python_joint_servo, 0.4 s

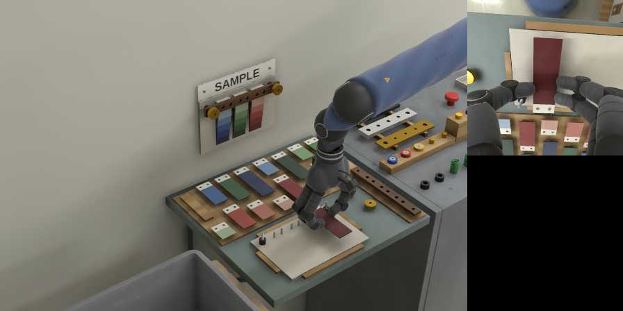R joints 137 29 -113 123 -69 34 98, 593 -79 43, 0 0 -100, 12 99 0, 32, tips 0 -28 158, 15 26 160, -15 27 160. Torso joints 429. Base. Camera -318 1038 1225, 61 -55 -57, -67 -74 0
arm.servo_j([2.384, 0.505, -1.979, 2.139, -1.203, 0.596, 1.715])
arm.gripper.move(0.032)
arm.move_thumb(0.000, -0.028, 0.158)
arm.move_index(0.015, 0.026, 0.160)
arm.move_middle(-0.015, 0.027, 0.160)
torso.move(0.429)
base.move(0.000, 0.000, 0.000)

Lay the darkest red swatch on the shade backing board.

arm.servo_j([2.354, 0.506, -1.982, 2.154, -1.193, 0.559, 1.729])
arm.gripper.move(0.017)
arm.move_thumb(0.000, -0.026, 0.157)
arm.move_index(0.015, 0.025, 0.159)
arm.move_middle(-0.015, 0.026, 0.160)
